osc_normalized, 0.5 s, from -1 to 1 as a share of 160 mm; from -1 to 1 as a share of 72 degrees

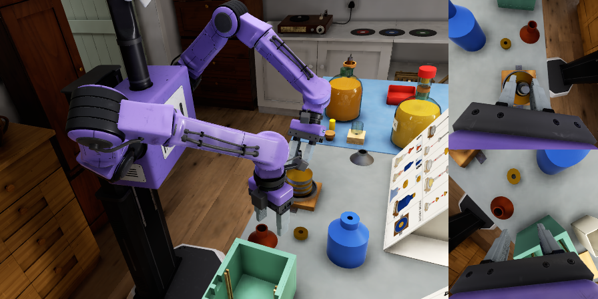R 464 -230 149, 0 0 -100, 84 -54 0, 57. L 496 35 134, -18 -52 -84, -95 32 0, 30. Base. Camera 594 -819 768, -30 78 -55, 95 29 -11

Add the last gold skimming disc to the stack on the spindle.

[0.000, 0.000, 0.000, 0.000, 0.000, 0.000, -0.22, 0.003, 0.010, 0.021, 0.000, 0.000, 0.000, -0.22, 0.000, 0.000, 0.000]
